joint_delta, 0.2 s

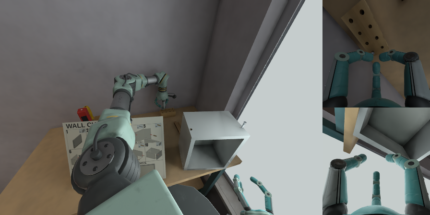R joints 9 25 -46 120 10 -17 23, 444 42 884, 66 75 5, -2 -4 100, 50, tips 0 -33 147, 28 16 147, -28 16 146. L joints 99 72 -111 62 -112 95 -150, 449 643 884, 1 2 -100, -35 -94 -2, 15, tips 0 16 132, 13 -8 133, -14 -7 132. Torso joints 328. Base. Head 57 36. Camera 72 76 1379, 44 68 -59, 84 -55 0

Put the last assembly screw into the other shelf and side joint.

R500500500500500500500501t500500500i500500500m500501500 L498499500498502498500501t500500500i501500499m500500500 B500500500 E499500
